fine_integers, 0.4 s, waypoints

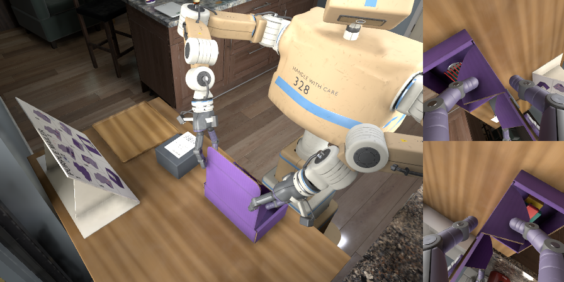R 485 -80 178, 25 45 -86, -86 -30 -41, 41, tips 0 -29 146, 0 29 146. L 482 128 178, 26 -44 -86, 87 -28 41, 40, tips 0 29 146, 0 -28 146. Base. Camera 851 359 830, -46 -54 -71, -76 65 1
48497,-7963,17845,-21741,14253,545,4139,0,-2879,14588,0,2921,14635,48153,12800,17772,21558,14570,-387,4039,0,2908,14576,0,-2792,14613,0,0,0

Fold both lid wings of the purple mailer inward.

48454,-6374,17806,-21503,14553,682,4016,0,-2912,14605,0,2715,14731,48216,11122,17785,21264,14898,-574,3997,0,2856,14641,0,-2784,14712,20,3,1
